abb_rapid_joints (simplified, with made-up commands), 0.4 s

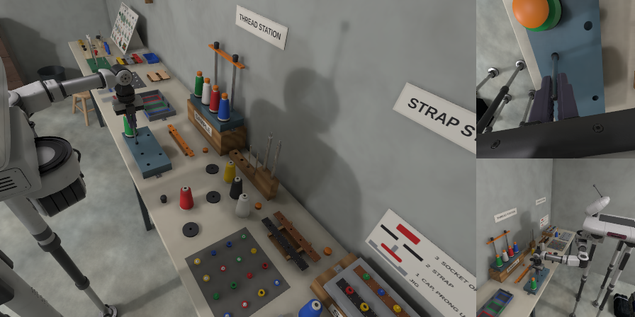R joints -107 96 89 99 83 90 -82, 519 439 146, 0 0 -100, 100 0 0, 7. Torso joints 663. Base. Camera 345 -571 830, 45 60 -67, 84 -54 8
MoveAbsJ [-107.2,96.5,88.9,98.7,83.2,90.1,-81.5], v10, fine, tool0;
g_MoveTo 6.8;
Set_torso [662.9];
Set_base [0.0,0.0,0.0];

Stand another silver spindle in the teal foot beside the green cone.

MoveAbsJ [-107.2,95.6,90.1,98.9,84.3,88.9,-81.6], v40, fine, tool0;
g_MoveTo 25.8;
